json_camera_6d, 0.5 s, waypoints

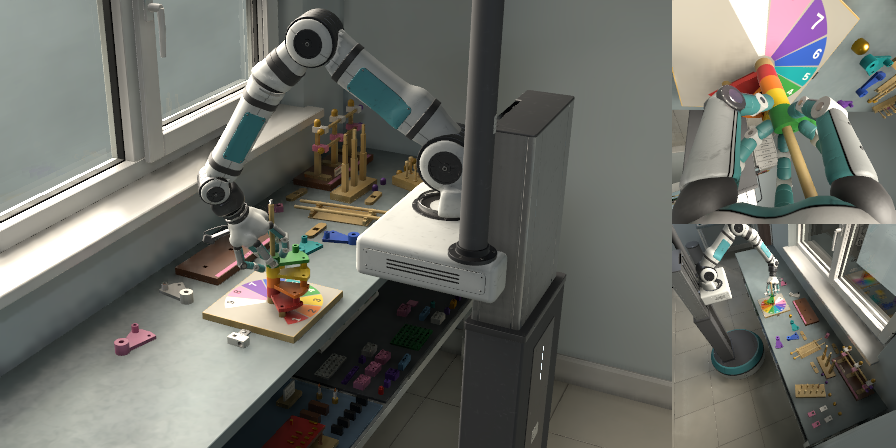R -150 77 2256, 45 65 62, 70 -68 20, 42, tips 0 -33 146, 20 -6 145, 17 21 146, -16 22 145, -19 -6 145. Base. Camera 1865, 0 -91 -41
{"arm": {"position": [-0.150, 0.077, 2.256], "rotation": [-0.549, -0.343, 0.762, 0.705, -0.680, 0.202], "gripper": 0.042, "thumb": [0.000, -0.033, 0.146], "index": [0.020, -0.006, 0.145], "middle": [0.017, 0.021, 0.146], "ring": [-0.016, 0.022, 0.145], "little": [-0.019, -0.006, 0.145]}, "base": [0.000, 0.000, 0.000]}

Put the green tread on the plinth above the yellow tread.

{"arm": {"position": [-0.149, 0.077, 2.257], "rotation": [-0.550, -0.343, 0.762, 0.706, -0.678, 0.204], "gripper": 0.046, "thumb": [0.000, -0.035, 0.146], "index": [0.022, -0.006, 0.146], "middle": [0.017, 0.023, 0.146], "ring": [-0.017, 0.024, 0.145], "little": [-0.021, -0.006, 0.145]}, "base": [0.000, 0.000, 0.000]}
